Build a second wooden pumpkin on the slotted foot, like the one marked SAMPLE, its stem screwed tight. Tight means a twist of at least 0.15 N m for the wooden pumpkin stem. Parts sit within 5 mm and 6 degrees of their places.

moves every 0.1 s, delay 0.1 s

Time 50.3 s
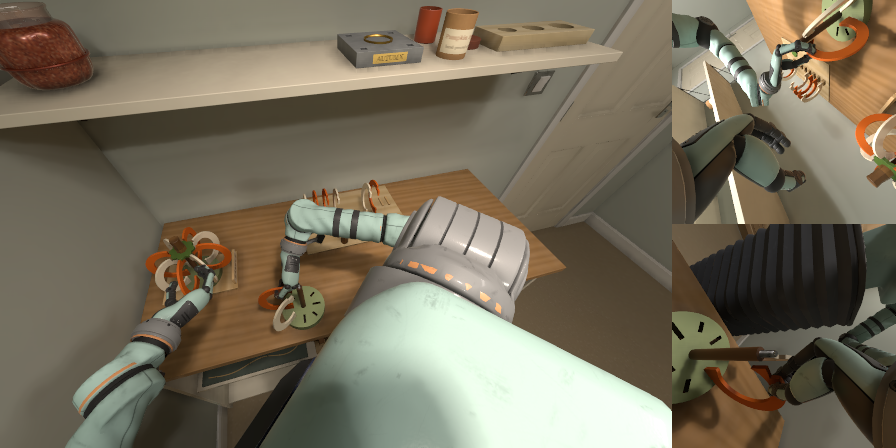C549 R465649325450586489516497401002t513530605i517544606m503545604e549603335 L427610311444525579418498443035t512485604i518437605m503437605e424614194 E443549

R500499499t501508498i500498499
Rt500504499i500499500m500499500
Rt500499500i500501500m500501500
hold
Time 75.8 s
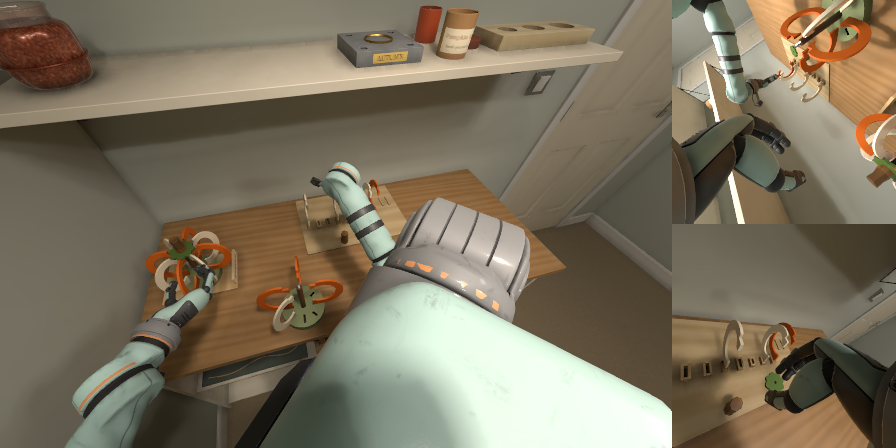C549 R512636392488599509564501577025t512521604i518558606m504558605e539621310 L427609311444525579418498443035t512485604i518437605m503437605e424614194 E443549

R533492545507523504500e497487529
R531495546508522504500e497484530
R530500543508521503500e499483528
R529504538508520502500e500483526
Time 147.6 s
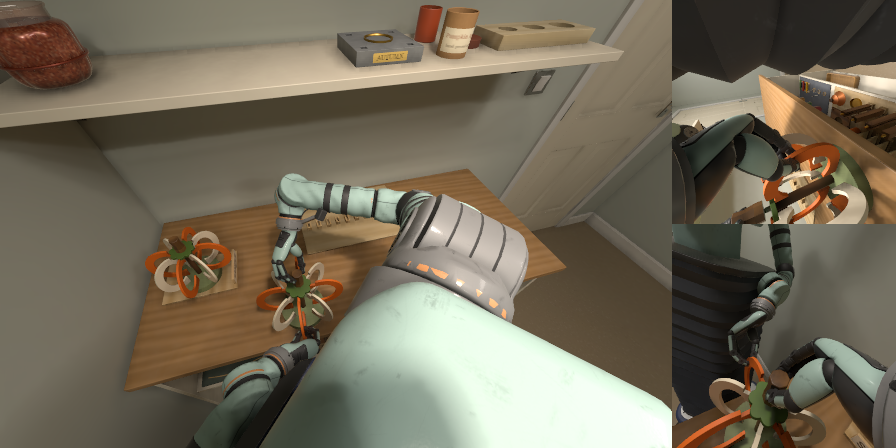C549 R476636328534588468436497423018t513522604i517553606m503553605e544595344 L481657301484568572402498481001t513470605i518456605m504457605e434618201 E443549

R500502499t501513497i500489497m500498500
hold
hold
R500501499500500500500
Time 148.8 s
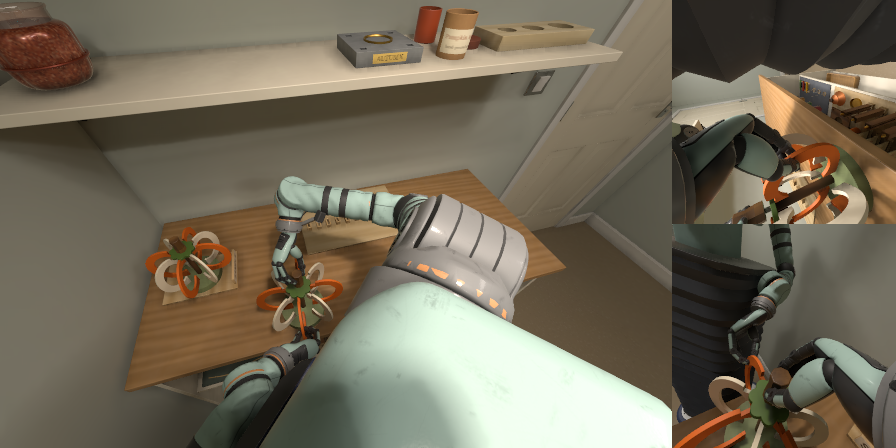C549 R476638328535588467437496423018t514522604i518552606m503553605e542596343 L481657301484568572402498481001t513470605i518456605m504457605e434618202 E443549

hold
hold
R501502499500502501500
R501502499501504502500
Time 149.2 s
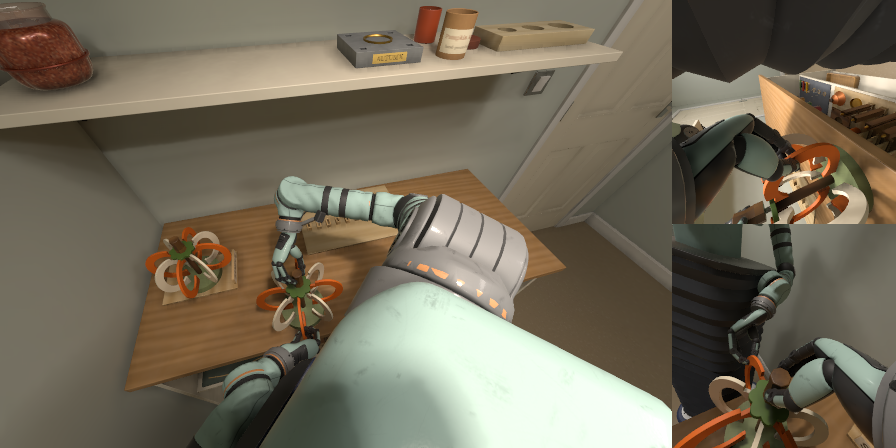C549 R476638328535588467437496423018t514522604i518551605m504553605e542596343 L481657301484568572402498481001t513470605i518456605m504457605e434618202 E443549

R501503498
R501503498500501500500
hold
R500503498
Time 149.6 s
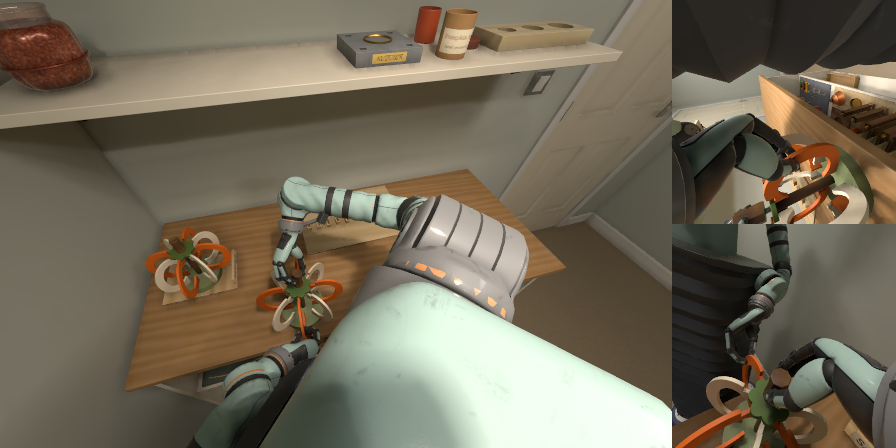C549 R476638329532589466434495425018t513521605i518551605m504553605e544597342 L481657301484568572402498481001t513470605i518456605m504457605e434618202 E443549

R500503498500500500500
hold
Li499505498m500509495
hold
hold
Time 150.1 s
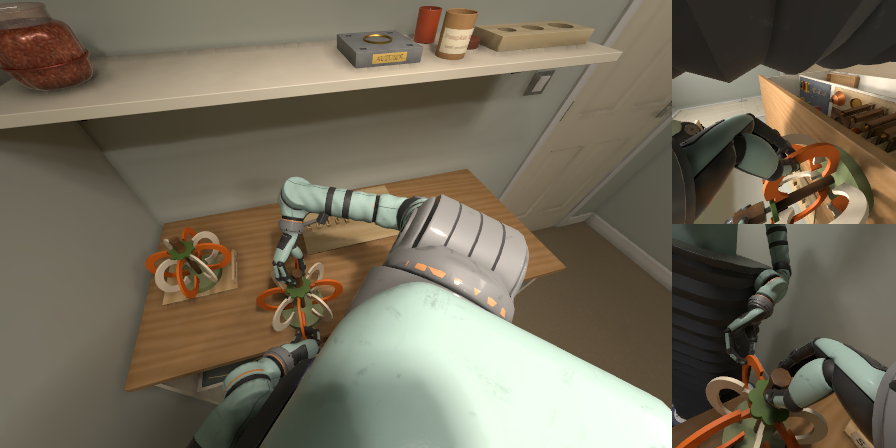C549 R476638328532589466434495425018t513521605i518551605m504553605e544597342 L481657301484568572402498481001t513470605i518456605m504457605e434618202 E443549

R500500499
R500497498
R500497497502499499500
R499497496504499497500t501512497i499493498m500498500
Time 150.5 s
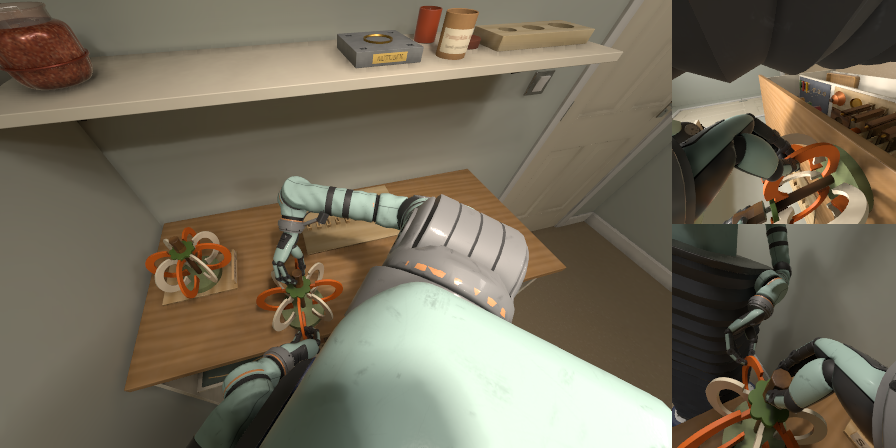C549 R476637328532589466434495425018t511522604i518551605m504553605e545597342 L481657301485568572402498481001t513470605i517456605m505457605e434618201 E443549

R498497496505499497500t502510498i499495498
R499498496504499498500
R500498497502499498500m500497499
Ri499493498
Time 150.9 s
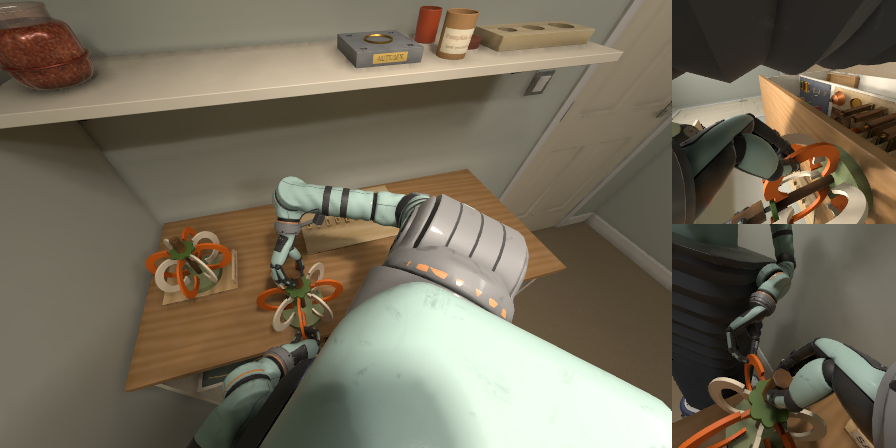C549 R476637327536589472435503424018t512522604i518552605m504554606e544596343 L481657301484568572402498481001t513470605i517456605m505457605e434618201 E443549

R500499499500500500500
hold
R500498499
R501497498502500503500
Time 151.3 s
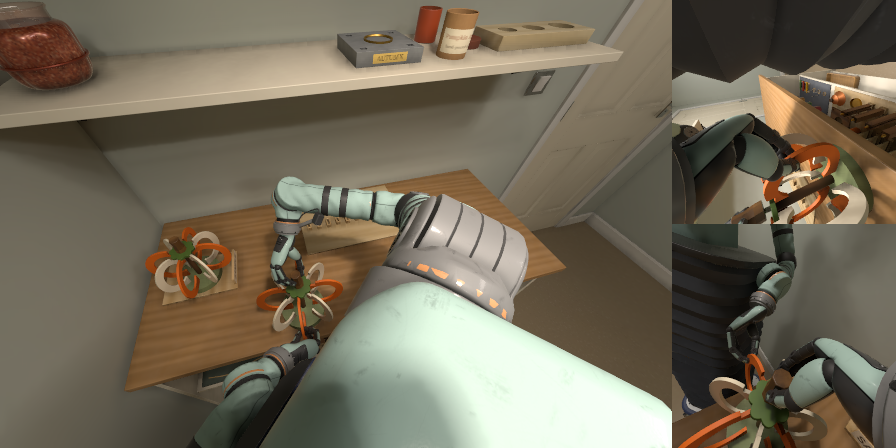C549 R475637327537589472435503424019t512522605i518552606m504554606e543596344 L481657301484568572402498481001t513470605i517456605m505457605e434618201 E443549

R501496498504500505500
R501497499504500505500
R502498499503500505500t503510498
R501498499502500503500
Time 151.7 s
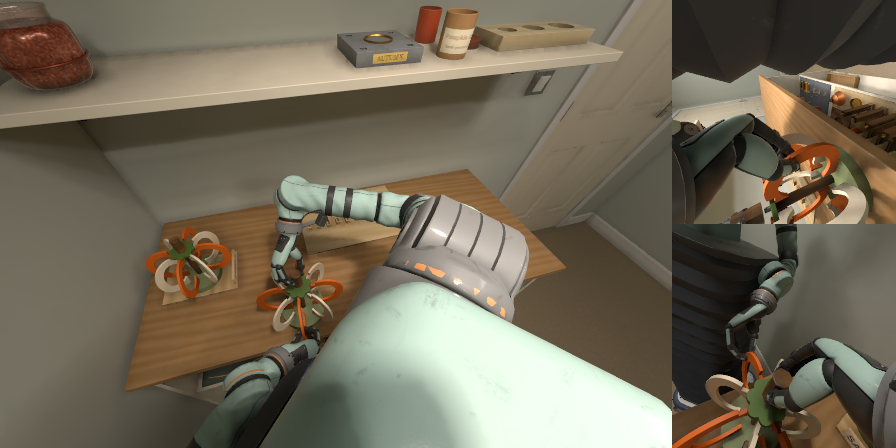C549 R476637327530592477435502424019t512522605i518552606m504554606e545596343 L481657301485568572402498481001t513470605i517456605m505457605e434618201 E443549

R500498499
hold
hold
hold
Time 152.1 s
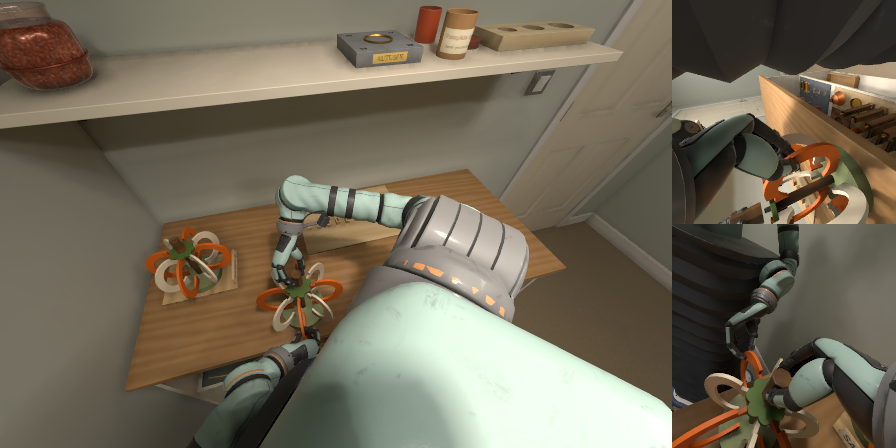C549 R476637327529593478435502424018t514522605i517552606m504554606e547596342 L481657301485568572402498481001t513470605i517456605m505457605e434618201 E443549

hold
R501499498
hold
R500499498
hold
Rt500510498
hold
R500499499498500501500
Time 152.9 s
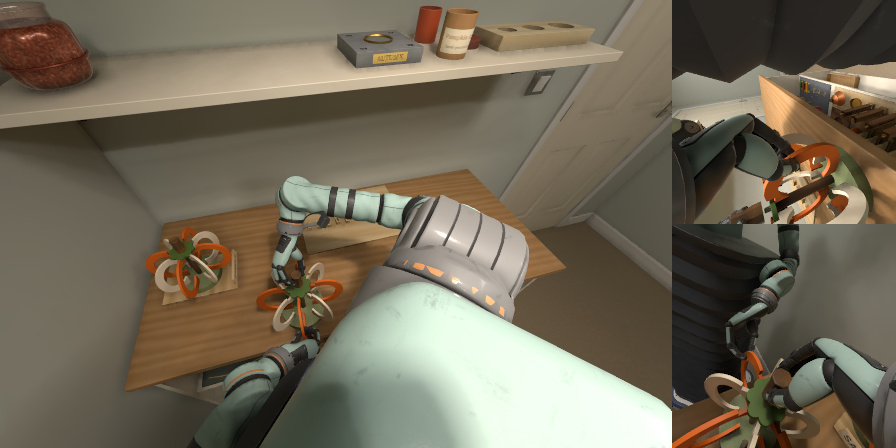C549 R476637327529593478435502424018t513522605i517552606m504554606e547597342 L481657301484568572402498481001t513470605i517456605m505457605e434618201 E443549

R500499499497500501500
R500500499498500500500
R500502499
R500503499
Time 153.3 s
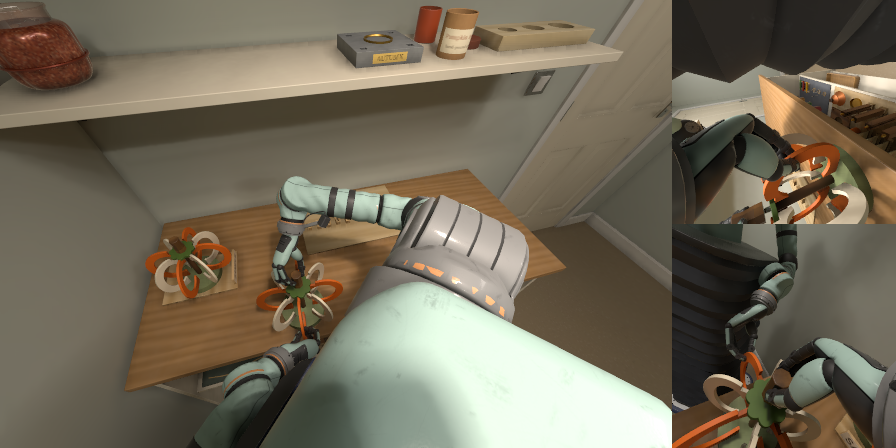C549 R476637327528593475435499424018t513522605i517552606m504554606e546597342 L481657301484568572402498481001t513470605i517456605m505457605e434618201 E443549

R500502499
R500502499
R500502498
hold
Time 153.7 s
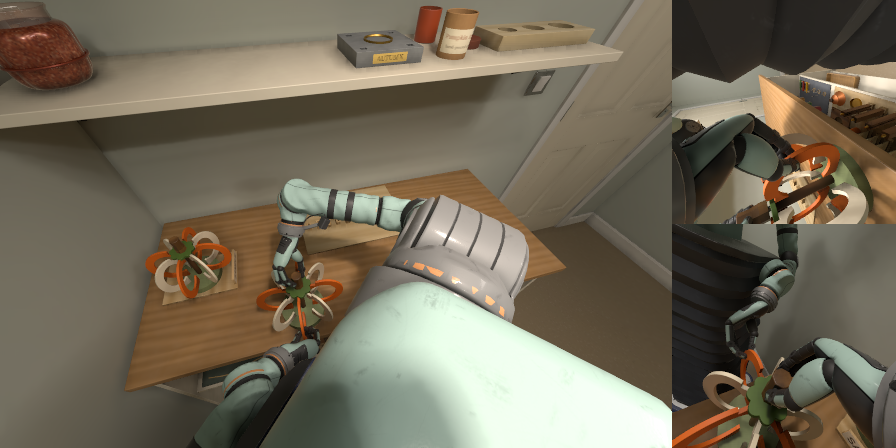C549 R475639327528593475435499424018t513522605i517552606m504554606e546598341 L481657301484568572402498481001t513470605i517456605m505457605e434618201 E443549

Rt501511497m500497498
Rt501513496i500492497m500496498
Rt501514496i500491497
R501499499500501500500t501510498i500494498m500498500
R501499499500508500500i499494498m500498499e508505493 Lt500486495m499508496
R501499499500517500500t501509498m500497499
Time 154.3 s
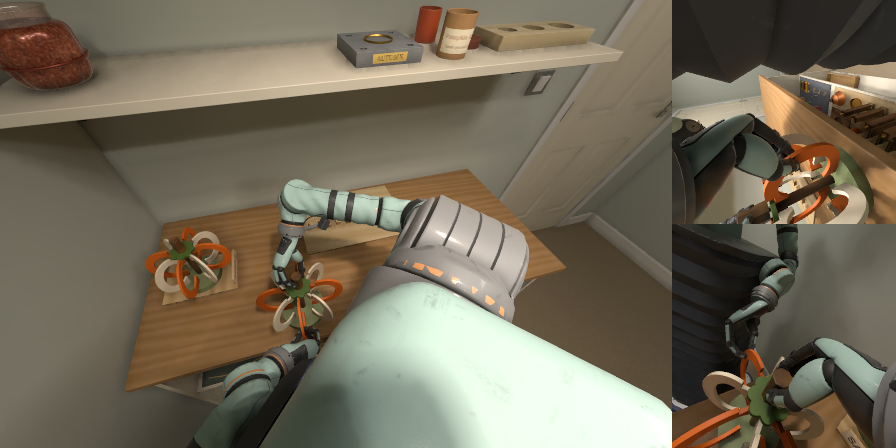C549 R476639327528593475435499424018t513522604i518552605m504554605e546598341 L481657301485568572402498481001t513470605i517456605m505457605e434618201 E443549

R501499500500525500500t501510498i499493498
R501499500500530500500t501512497i499492497
R502499500500533500500t501513497i500491497m500496499e529510474 Lm502507496
R502499500500534501500t502514496
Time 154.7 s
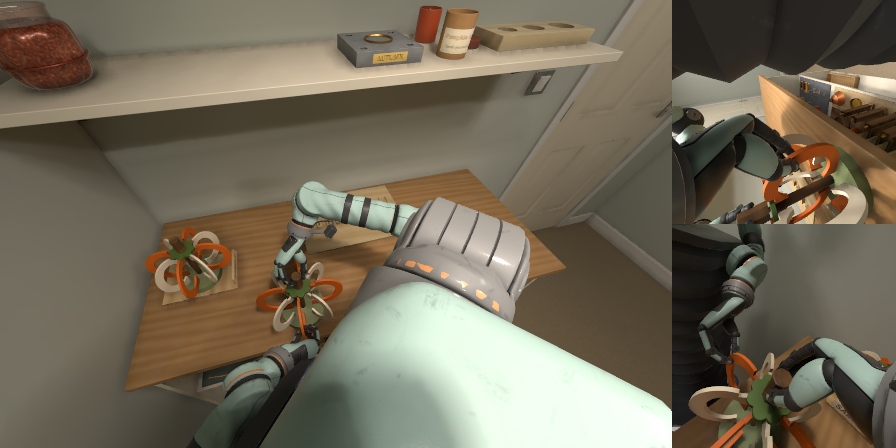C549 R475639327518592466413500451018t513522605i517552605m504554605e555600334 L481657301485568572402498481001t512470605i517456605m502457605e434618201 E443549

R502499500501533501500 L500498499
R502499500501533500500t502513496e521510466
R501499500500533500500m501495498
R501499500500533500500e513513460
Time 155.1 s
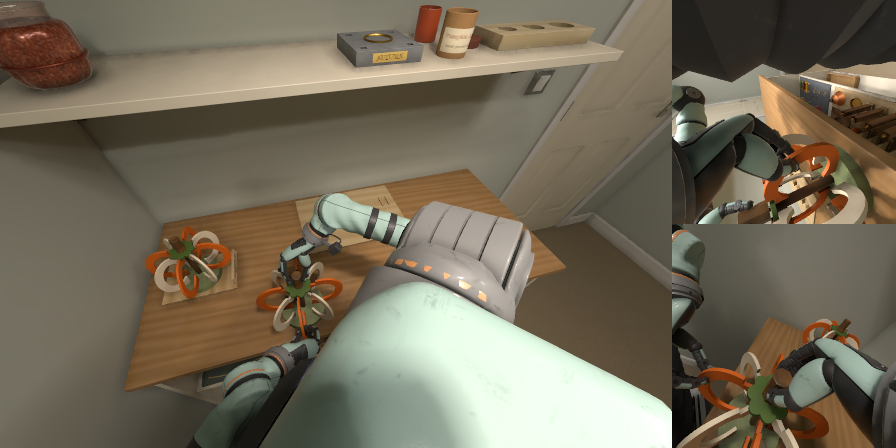C549 R475639328499593462400500501018t513523604i518552605m503554606e567605321 L481657301484568572402498481001t512470605i517456605m503457605e434618201 E443549

R502499499500533500500
R502499498500533500500
R501499499501533500500e494519448
R501499499501533500500
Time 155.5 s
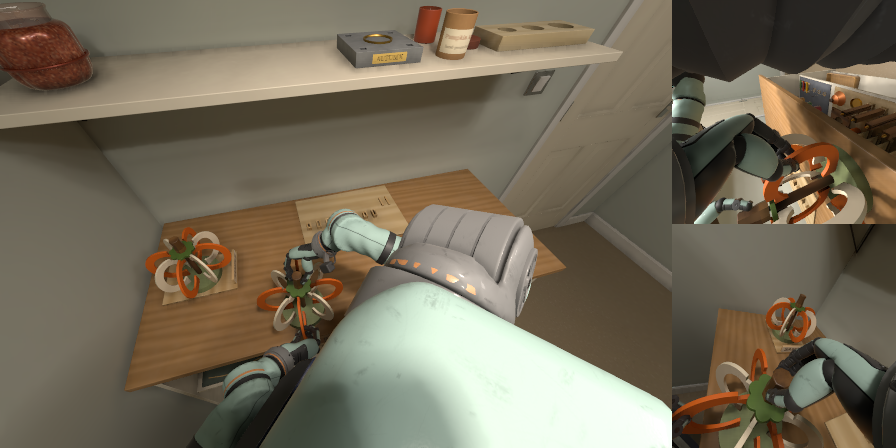C549 R476639328483592466410500544018t513523604i518552605m504554605e571611303 L481657301485568572402498481001t512470605i517456605m503457605e434618202 E443549

R502499498501533500500
R501499497501533500500e482511454
R501499497500533499500e486506468
R501499498500533499500e485504475
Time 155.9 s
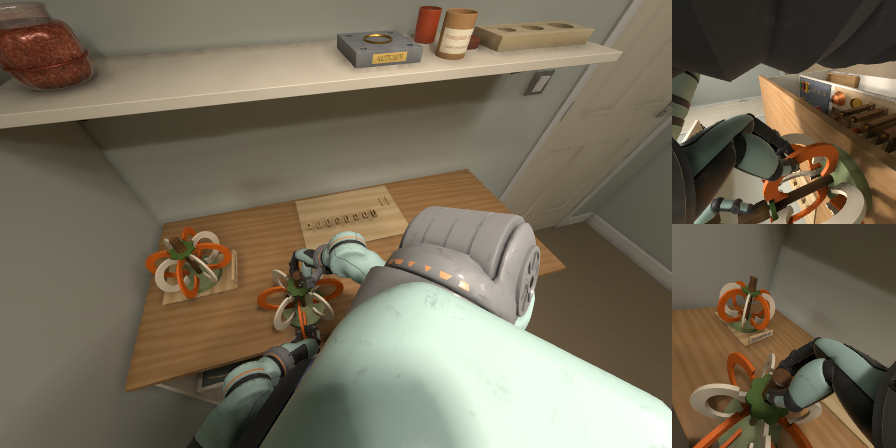C549 R476639329467592481449499586018t513523604i518552605m504554605e564617280 L481657301485568572402498481001t512470605i517456605m503457605e434618202 E443549

R500499498500532500500e482504478
R500499497500531500500e480505482
R500499497501527499500e481506489
R499499498501521499500e485505495
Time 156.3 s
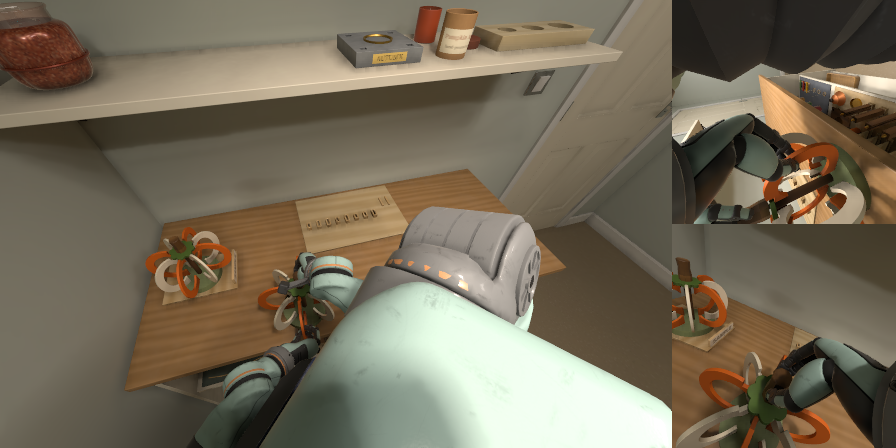C549 R477639329462592498496500600018t513523604i518552605m504554605e557619270 L481657301484568572402498481001t512470605i517456605m503457605e434618202 E443549

R499499499500512500500t503511497m500496498
Rt503509498i499493498m499497499
hold
Rm500497499
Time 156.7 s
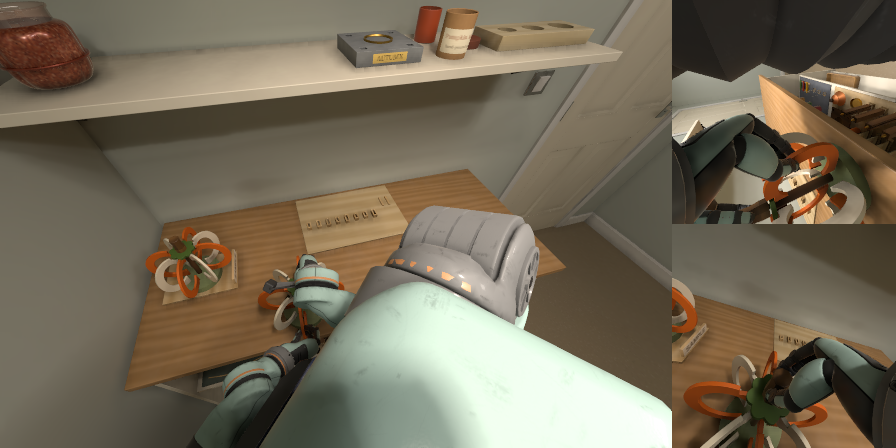C549 R477639329463592507516499599018t513522604i518552605m504554605e552621269 L481657301485568572402498481001t512470605i517456605m503457605e434618202 E443549

hold
Lm501509495
R499499500
R499499501
hold
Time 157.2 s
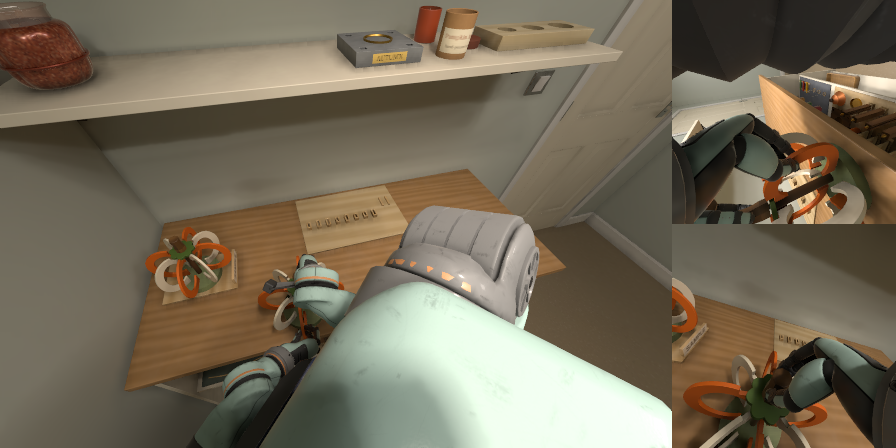C549 R476639329463593507516499599018t513522604i518552605m504554605e552621269 L481657301484568572402498481001t512470605i517456605m502457605e434618202 E443549

hold
Rt501507498i499495498m500498499e503500506
R499498500t500502500i500498500m500499500
R499498500t500499500i500501500m500501500e502500505
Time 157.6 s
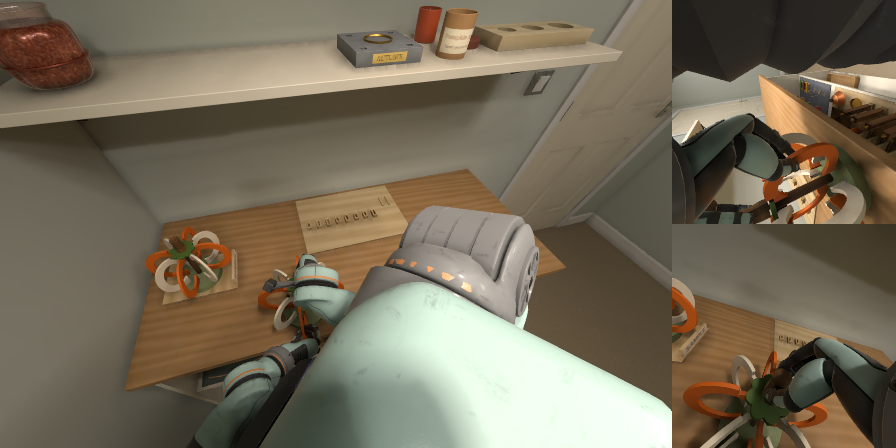C549 R476639329463593507516499599018t513522604i518552605m504554605e553621270 L481657301484568572402498481001t512470605i517456605m502457605e434618202 E443549

R499498500500499500500t500499500i500502500m500502500e503500505
R500499499500493500500t501499500i500502500m500502500e511498511
R500499499500485501500t501498500i500503500m500503500
R500498501500475502500t500495500i500507500m500506500
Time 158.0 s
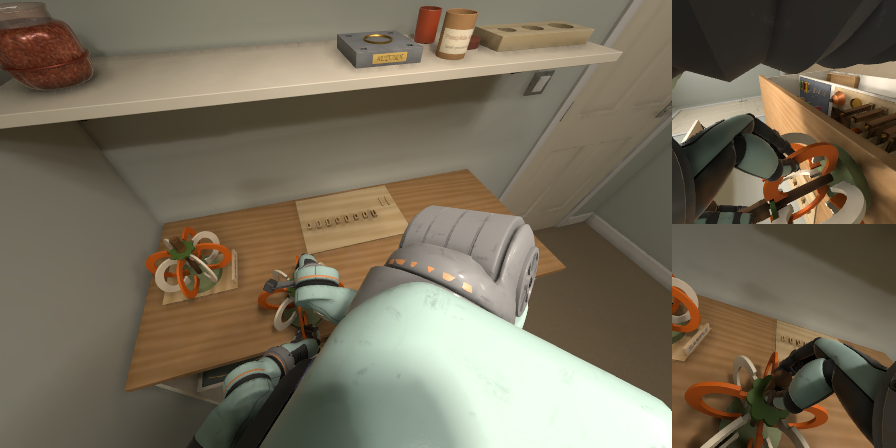C549 R476639329462593505511500599022t513520604i518553606m504555605e555620273 L481657301485568572402498481001t512470605i517456605m502457605e434618202 E443549

R500497501499467502500t500494500i500510500m500508500
R500497501499460502500t499496500e547467572
R498497501499454503500
R498497501498452502500
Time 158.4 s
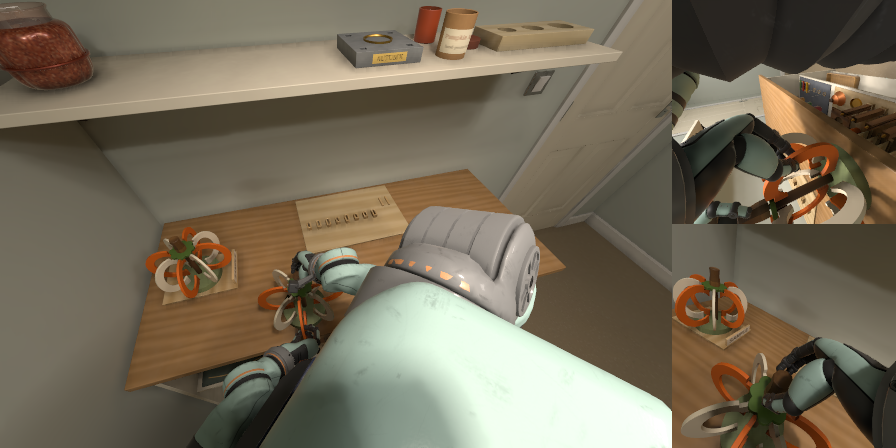C549 R476639329463592486464500593035t513515604i518562606m504563605e572612296 L481657301484568572402498481001t512470605i517456605m502457605e434618202 E443549

R497496500497452502500
R497496499496454502500 Lt500486495
R497497500497457502500e473428572
R498498504498461501500e467452549
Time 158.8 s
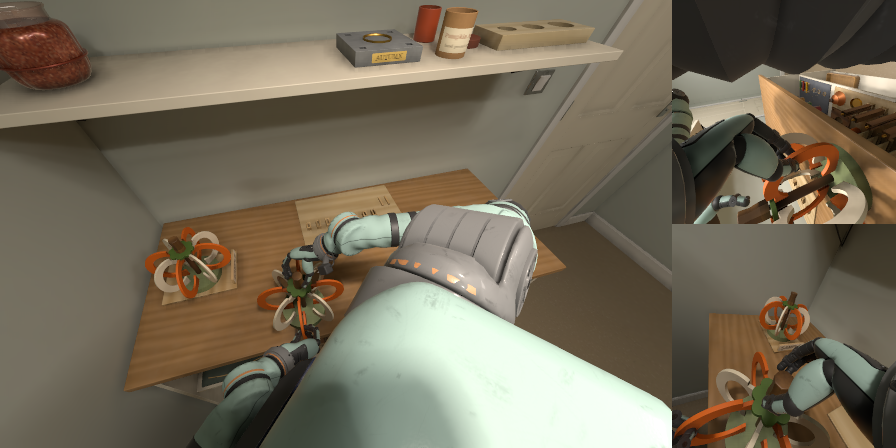C549 R475638327480590461411501546037t513514604i518564606m504564605e576583333 L481657301484568572402498481001t512470605i517456605m502457605e433618201 E443549

R498497505498462500500e470487526
R497496501497460500500
R497497497496458501500
R497497497497461500500
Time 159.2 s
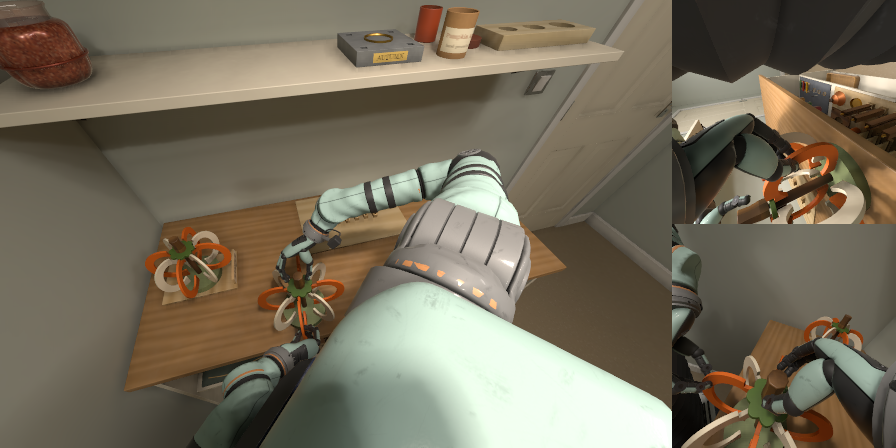C549 R476638328507589454401501487037t513514604i518564606m504564605e563574348 L481657301484568572402498481001t512470604i517456605m502457605e434618201 E443549

R497498498498467499500
R497498498499474499500
R498498498499481499500
R499498498500488499500
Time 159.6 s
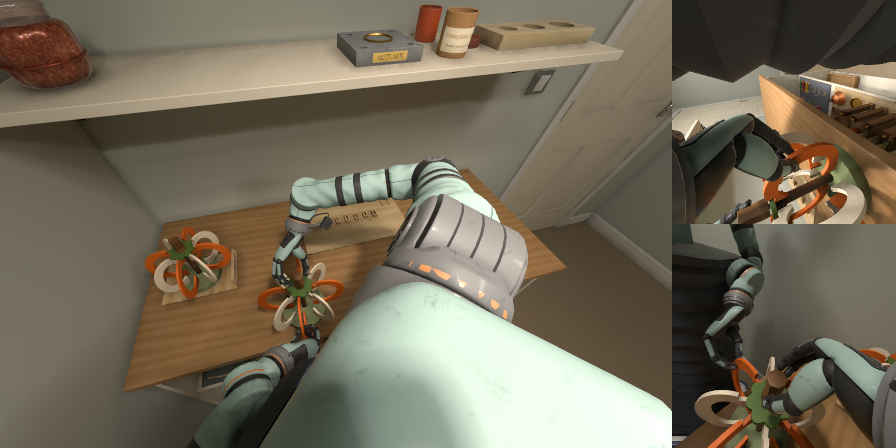C549 R476638328529587460419500441037t513514604i518564606m504564605e549579351 L481656301484568572402498481001t512470604i517456605m502457605e434618201 E443549

R500498498500495500500
hold
R501499498
hold
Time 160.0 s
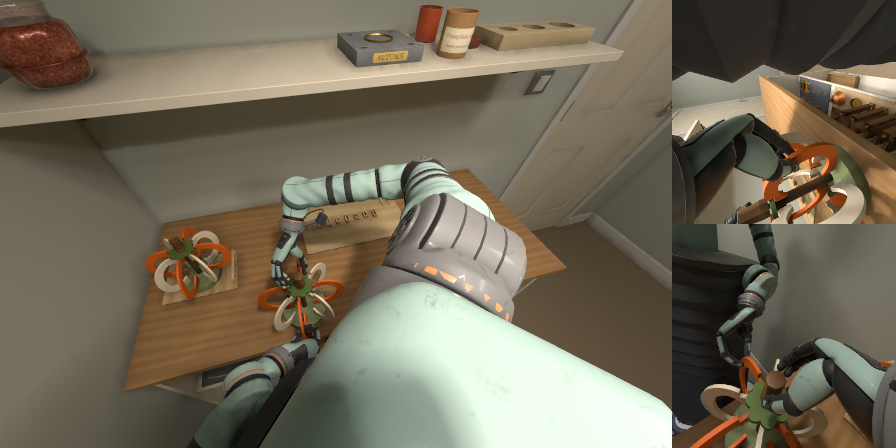C549 R475638328533587463426499433037t513514604i518564606m504564605e545580352 L481657301485568572402498481001t512470605i517456605m502457605e434618201 E443549

hold
hold
R501498498
hold
hold
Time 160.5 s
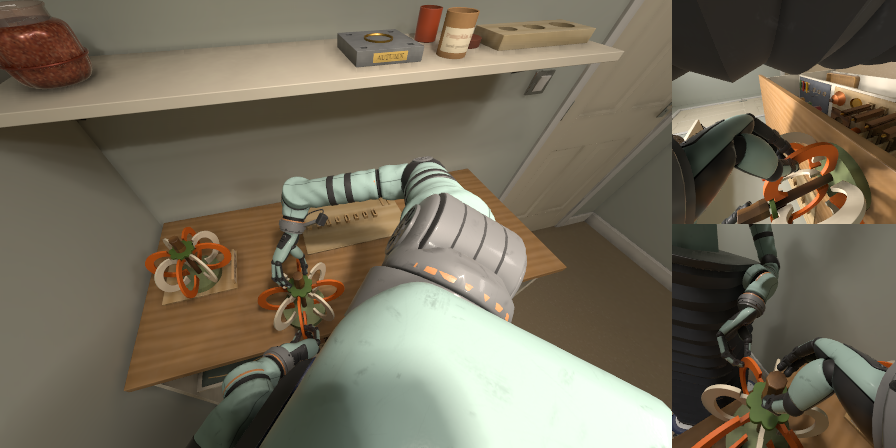C549 R476638328533587463426499433037t513514604i518564606m504564605e545580352 L481657301485568572402498481001t512470604i517456605m502457605e434617201 E443549

hold
R502499499t500506500i500494500m500496500
R504499499501500499500m500495500
Rt500506500i500494500
Rt500505500i500494500m500495500
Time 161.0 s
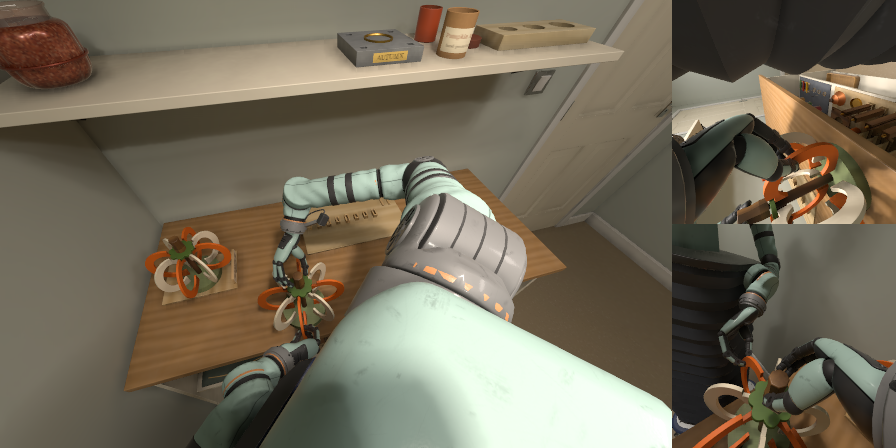C549 R477638328534587463426500433030t513518605i518560606m504561605e546580352 L481657301485568572402498481001t512470605i517456605m502457605e434617201 E443549

Rt500504500i500494500m500495500
Rt500504500i500494500m500495500
Rt500499500i500498499m500495500
R500498499500501500500t500502500i500496499m499500500
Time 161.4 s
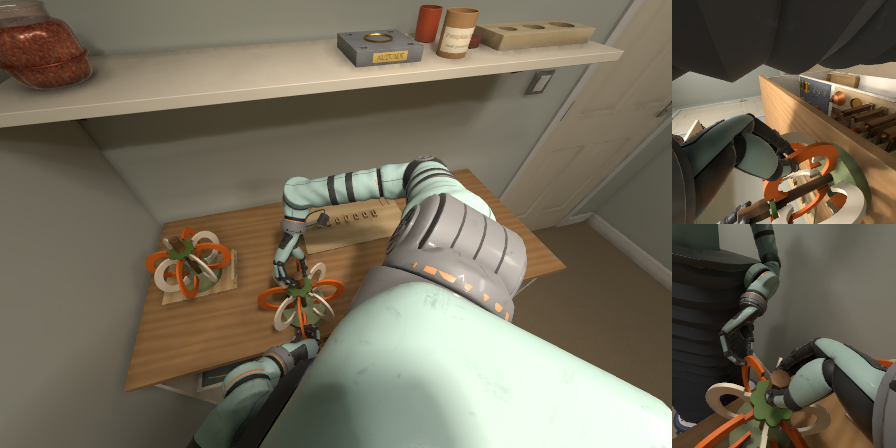C549 R477638328534587463426501433021t513522605i518555606m504556605e546580352 L481657301485568572402498481001t512470605i517456605m502457605e434617201 E443549

R501498499500508500500t500508498i499493498m500499499
R502499500500516500500t501514496i499491497m500498498
R502499500500524501500t502515496i499490497m500496498
R502499499500529501500m500495499
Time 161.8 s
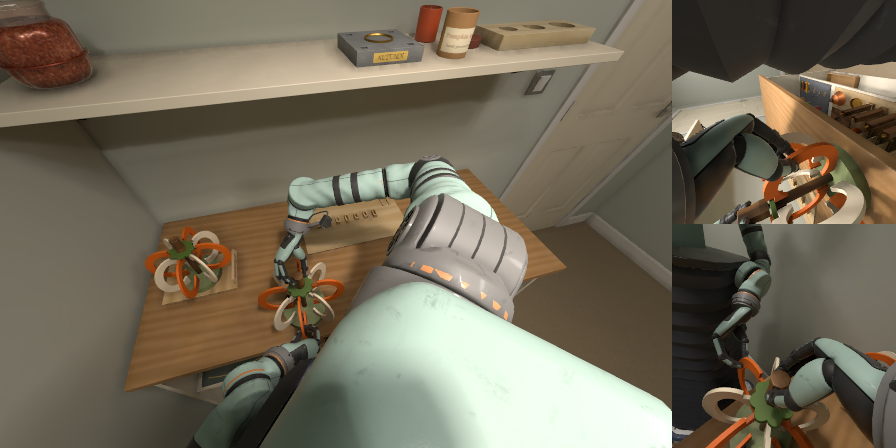C549 R477638328529586459418501443019t512523604i518553606m504555605e550579352 L482657301485568572402498481001t512470605i517456605m502457605e434617201 E443549

R503498500500531500500
R503498500500531500500i499490497
R502499499500531500500
R502500499501532500500 Lt499487496i500505498m502510495
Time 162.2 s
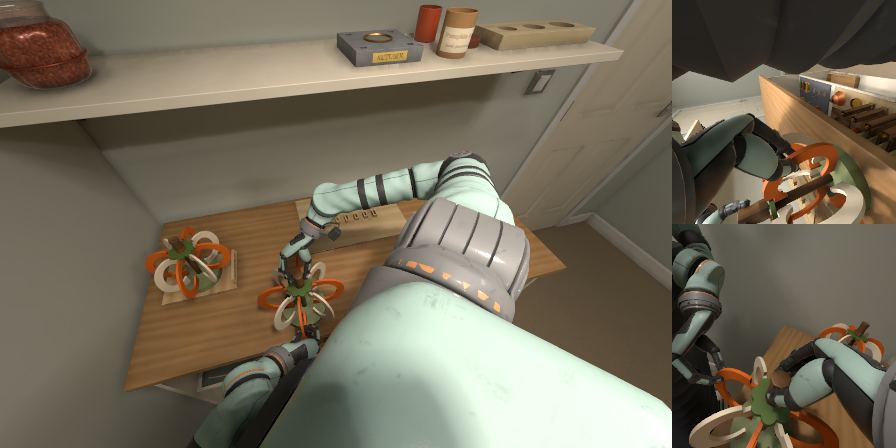C549 R477638328508587451401500485018t512523604i518553606m503555605e563574348 L481657301485568572402498481001t512470605i517456605m502457605e434617201 E443549

R503500499501532500500
R503499497500531500500e519498487
R502499495499530501500
R502499497500531501500
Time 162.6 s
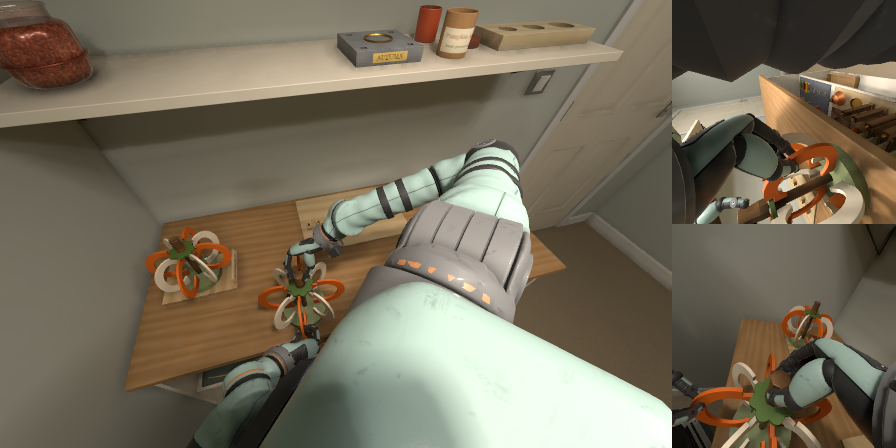C549 R477638328485587453405501533018t512523604i517553606m503555605e572568345 L481657301485568572402498481001t512471605i517456605m502457605e434617202 E443549

R503499498501533500500 Lt500485495i500504499m502509495
R502499498501533500500
R501499498501533500500
R501499498501533499500
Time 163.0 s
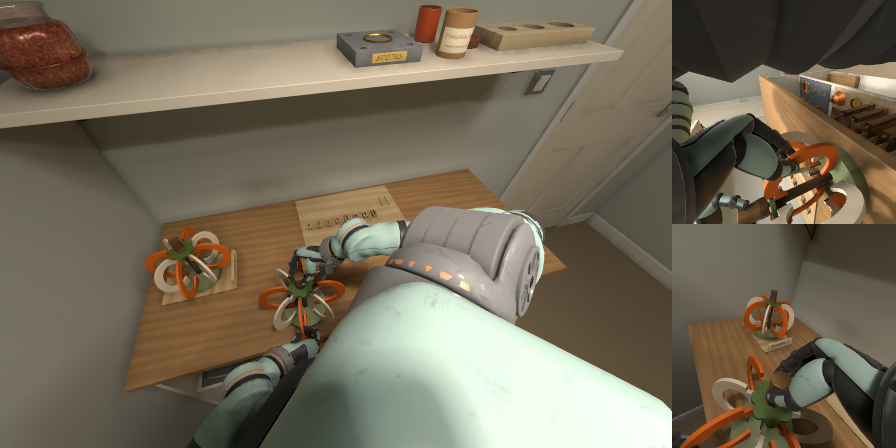C549 R477638328464586465431500572018t512523604i517553606m503555605e582591320 L481657301485568572402498481001t512471605i518456605m506457605e433617201 E443549

R501499498500533499500
R500499498500532500500
R500499498501532500500
R500499497500531499500e463522445 Lt501485495i500503498
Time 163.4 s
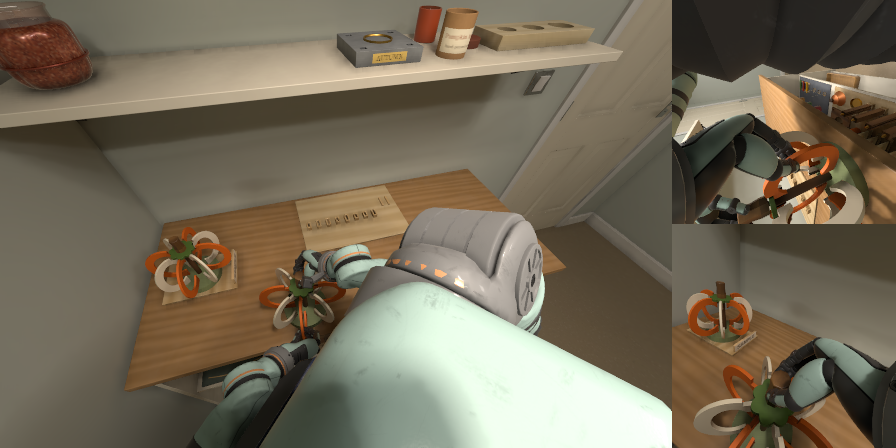C549 R477638328451586486473501596018t512523604i517553606m503555605e575610290 L481657301485568572402498481001t512471605i518457605m507457605e434618202 E443549

R500499496500527499500e471514469
R499499497500521499500e480509487
R499499499500511499500
R499499500500504500500
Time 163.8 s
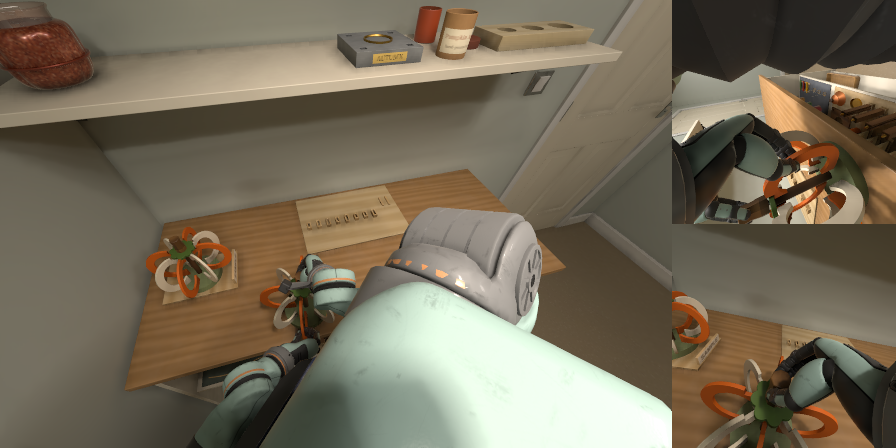C549 R478638328450586505510501600018t512523604i517553606m503555605e564617275 L481657301484568572402498481001t513471605i518457605m507457605e434618202 E443549

R500499499500501500500
hold
hold
hold
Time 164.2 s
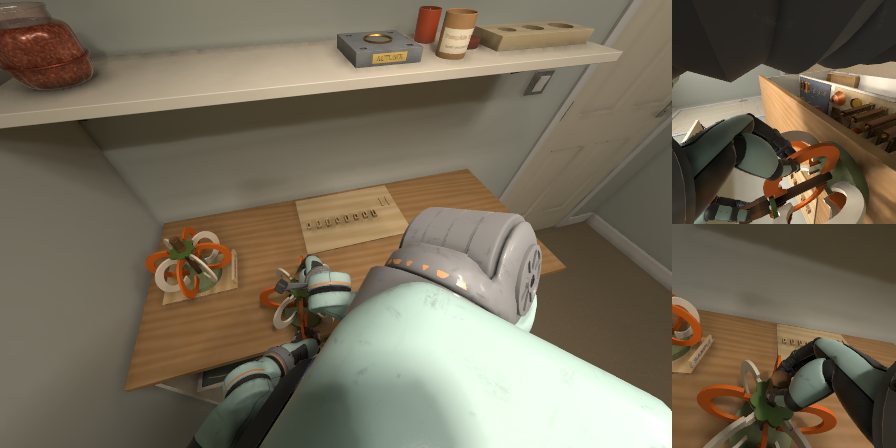C549 R477638328451587508516500599018t512523604i517553606m503555605e562618274 L481657301484568572402498481001t513471605i518457605m507457605e434618202 E443549

R499498500t502507498i500495498m500498499e502500506 Lt502485495
Rt500501500i500500501m500499500e503500509
R500498499t500499500i500501500m500501500
R500498499500499500500t500499500i500502500m500502500
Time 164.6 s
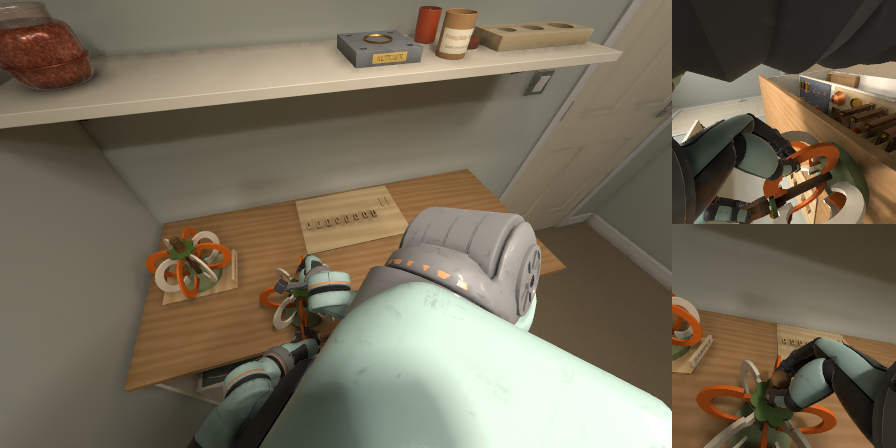C549 R477638328451587508516500599020t512522605i517554606m503555605e563618276 L481657301484568572402498481001t513471605i518457605m507457605e434618202 E443549

R500499500500493500500t500498500i500502499m500503500
R500499500501485500500t500497500i500503500m500503500
R500499501501475500500t501492500i500509500m500508500e534480546
R501499502500467500500t501494500i500508500
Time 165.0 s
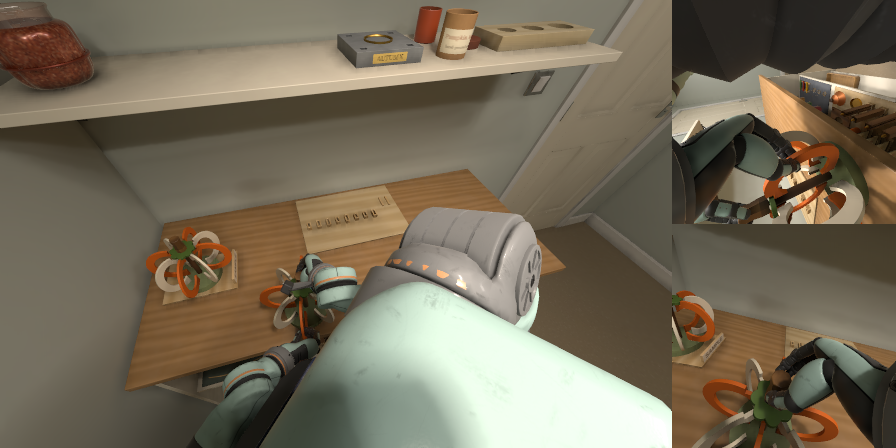C549 R477638328450587500500500600025t512520605i518557606m503558605e568615281 L481657301485568572402498481001t513471605i518457605m507457605e434618202 E443549

R500499503499460500500m500505500e537450582
R499499502499454500500
R498498501499452500500
R497497501499455501500 Lt503485494
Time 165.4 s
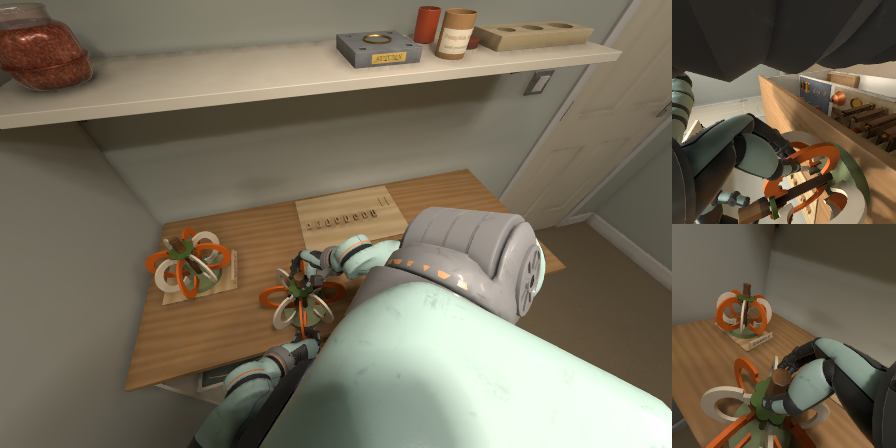C549 R477639328461587470440500580037t513514605i518564606m503564605e582595315 L481657301484568572402498481001t513471605i518457605m507457605e433618202 E443549

R497497502500470501500e477436562
R499497503500485500500
R500498500499490500500
R500498499499491500500
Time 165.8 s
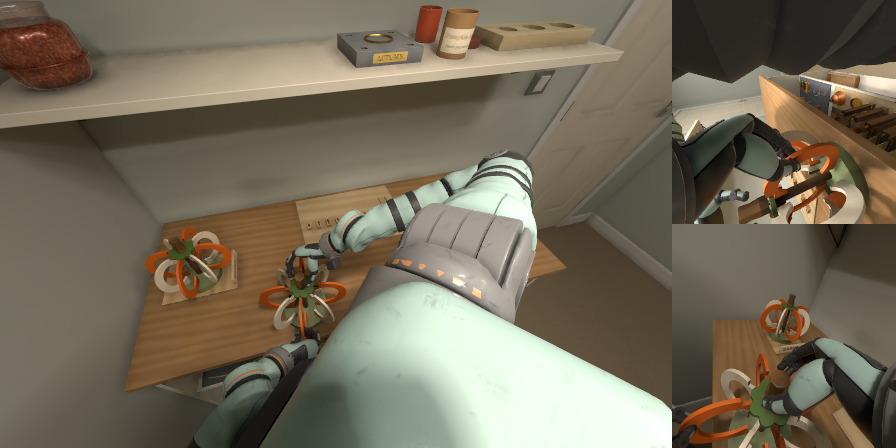C549 R478638328475587457414500551037t513514605i518564606m503564605e575569341 L481657301484568572402498481001t514471605i518457605m507457605e434618201 E443549

R500498499500491500500
R500498499500491500500
R499499499500491500500
R498499498500491500500
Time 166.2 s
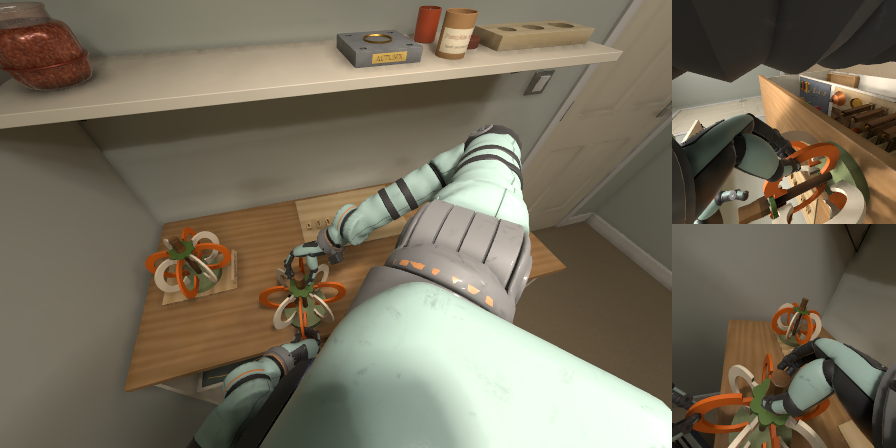C549 R477638328481587454408500538037t513514605i518564606m503564605e568561348 L481657301484568572402498481001t514471605i518457605m507457605e433618201 E443549

R499498498500491500500
R499499497499491500500
R499499498500492500500
R499498500500492499500
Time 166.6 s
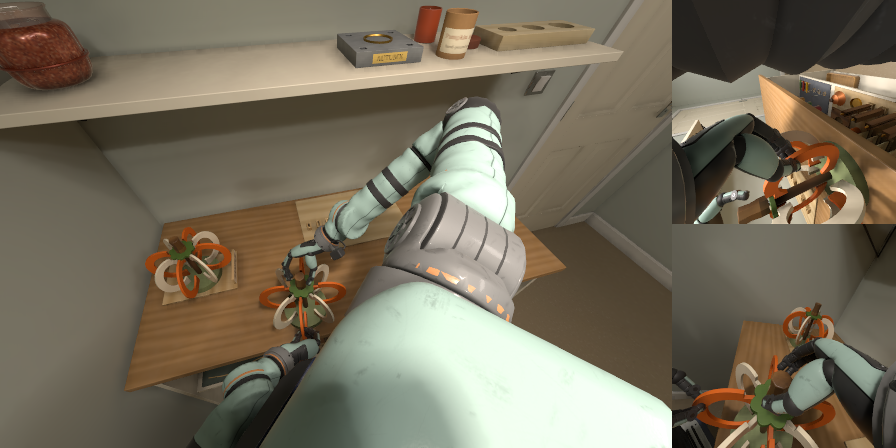C549 R477638328486586451403499525037t513514605i518564606m503564605e558552355 L481657301484568572402498481001t514471605i518457605m507457605e434618201 E443549

R500498499500490499500
R500498499501489499500
R500499498500489499500
R500499498500489499500
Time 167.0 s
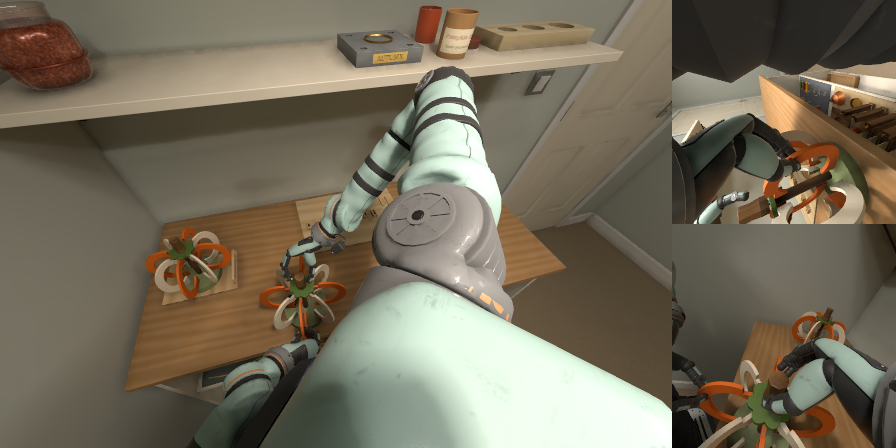C549 R477638328494587451401499511037t513514605i518564606m503564605e545542359 L481657301484568572402498481001t514471605i518457605m507457605e434618201 E443549

R500499498500489499500
R500499498500489500500e484496502
R500499498500489500500
R499499498500486499500e481497502
